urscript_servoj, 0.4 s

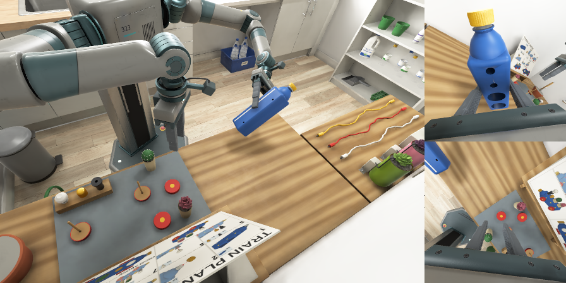R joints 115 47 -102 111 -72 90 39, 548 -243 1024, 0 0 -100, 41 -91 0, 45. L joints 62 61 -76 112 -65 18 -172, 637 141 931, 44 -85 -30, -45 -50 74, 69. Torso joints 633. Base. Camera 844 -518 1506, -34 54 -77, 79 60 7
servoj([1.9988, 0.8178, -1.7754, 1.9431, -1.2640, 1.5657, 0.6764]) # right
rq_move(166) # right
servoj([1.0853, 1.0606, -1.3186, 1.9627, -1.1425, 0.3095, -3.0006]) # left
rq_move(117) # left
set_torso([0.633])
set_base([0.000, 0.000, 0.0000])

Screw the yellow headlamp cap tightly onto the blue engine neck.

servoj([1.9324, 1.0245, -1.7751, 2.0719, -1.3652, 1.5723, 0.2613]) # right
servoj([0.4846, 1.0092, -0.5911, 1.8545, -0.9022, 0.5778, -3.0500]) # left
rq_move(136) # left
set_base([0.000, 0.000, 0.0001])
